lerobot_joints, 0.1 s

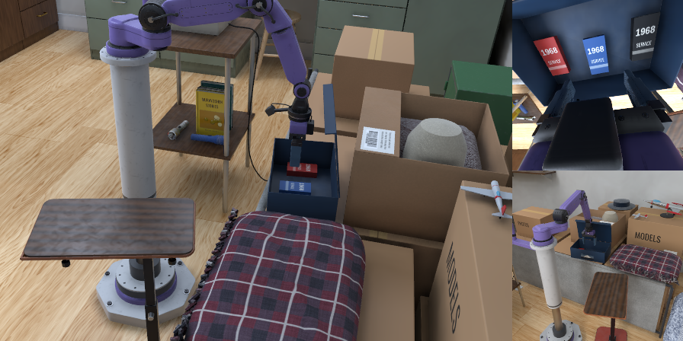R joints 27 -33 73 84 -1 23 -1, 532 -14 726, -1 0 -100, 14 -99 0, 94. Camera 715 -1478 1565, -17 83 -52, 97 23 5
{"j1.pos": 26.8, "j2.pos": -33.3, "j3.pos": 73.2, "j4.pos": 83.7, "j5.pos": -0.5, "j6.pos": 23.5, "j7.pos": -1.1, "grip.pos": 100}

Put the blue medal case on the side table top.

{"j1.pos": 25.8, "j2.pos": -32.1, "j3.pos": 77.3, "j4.pos": 79.8, "j5.pos": -0.6, "j6.pos": 23.3, "j7.pos": -1.3, "grip.pos": 100}
